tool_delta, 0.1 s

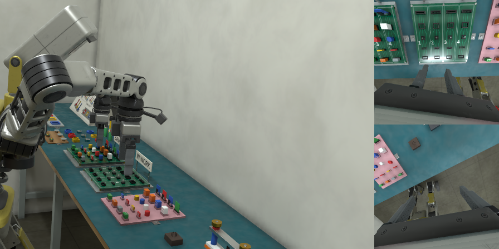R -118 411 1172, 0 100 0, 26 0 -97, 110. L -284 536 1742, 0 100 -1, 24 -1 -97, 41. Base. Camera 695, 3 24 97, 99 -12 0

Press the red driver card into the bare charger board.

R500500500 L500489523500500500500 B500500500
